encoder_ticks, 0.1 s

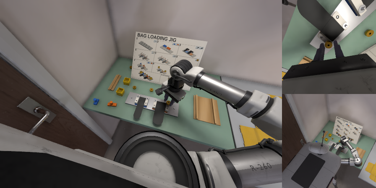R joints 75 100 -88 134 -81 85 96, 581 -43 884, -1 0 -100, 60 80 0, 30. Torso joints 593. Base. Camera 241 20 1376, 57 16 -81, 27 -96 0
2898,3184,1047,3573,1123,3014,3135,30,593,0,0,2048

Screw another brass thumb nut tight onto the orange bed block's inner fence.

2868,3192,1069,3553,1145,3028,3082,33,593,0,0,2048
